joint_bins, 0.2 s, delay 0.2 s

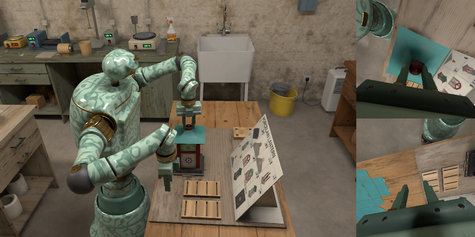R joints 128 79 -102 118 147 -127 81, 392 -387 1062, 0 0 -100, -6 100 0, 39. L joints 121 9 -94 95 145 -106 42, 423 -25 1077, 0 0 -100, 97 24 0, 31. Torso joints 292. Base. Camera 581 -1159 1839, -15 83 -53, 99 15 -4

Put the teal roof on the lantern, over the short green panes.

128 128 128 128 128 128 128 91 125 128 127 130 124 130 128 2 128 128 128 128
